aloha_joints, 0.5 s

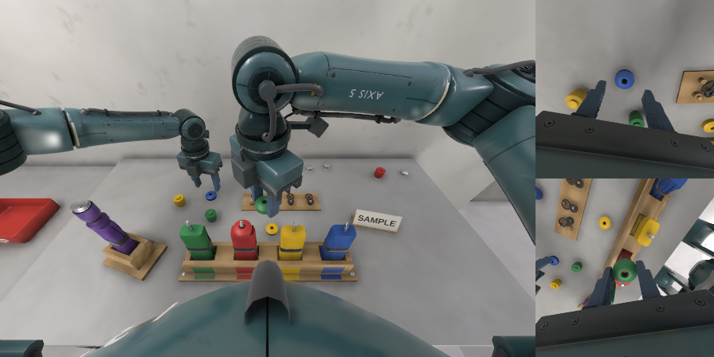R joints 97 15 -80 112 -79 98 -30, 325 4 228, 0 -1 -100, -78 -63 0, 34. L joints 95 33 -113 83 97 -71 32, 526 188 59, 0 0 -100, -26 -97 0, 56. Torso joints 352. Base. Head 0 45. Camera 110 0 502, 71 0 -71, 0 -100 0
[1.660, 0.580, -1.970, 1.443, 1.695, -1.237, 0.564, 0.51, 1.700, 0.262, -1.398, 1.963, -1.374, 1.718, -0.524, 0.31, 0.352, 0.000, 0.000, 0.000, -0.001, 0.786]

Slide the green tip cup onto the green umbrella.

[1.664, 0.582, -1.969, 1.445, 1.697, -1.240, 0.564, 0.51, 1.697, -0.100, -1.384, 1.655, -1.429, 1.729, -1.391, 0.00, 0.350, 0.000, 0.000, 0.000, -0.002, 0.786]
